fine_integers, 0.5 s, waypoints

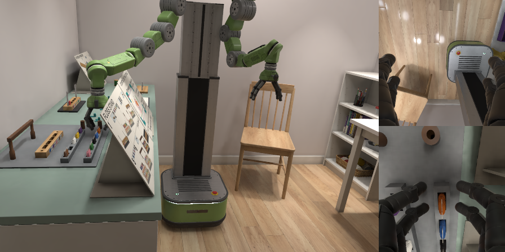R 488 -547 49, 0 0 -100, -1 100 0, 40, tips 18 -28 146, 18 28 146, -18 28 147, -18 -28 147. L 353 293 174, 0 0 -100, 0 -100 0, 126, tips 18 74 147, 18 -74 147, -18 -74 147, -18 74 147. Base. Camera 1753 -321 502, -93 14 -33, 13 99 6
48774,-54700,4886,227,-31403,0,4038,1842,-2822,14628,1842,2816,14649,-1842,2830,14669,-1842,-2838,14677,35294,29325,17450,-31392,11,13,12610,1842,7401,14657,1842,-7409,14653,-1842,-7409,14653,-1842,7409,14653,0,0,0

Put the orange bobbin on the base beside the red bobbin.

48737,-54740,4379,236,-31463,50,4021,1842,-2812,14628,1842,2852,14648,-1842,1930,14669,-1842,-1938,14677,35252,29348,17457,-31390,11,18,12610,1842,7402,14656,1842,-7410,14652,-1842,-7410,14652,-1842,7410,14652,16,1,1
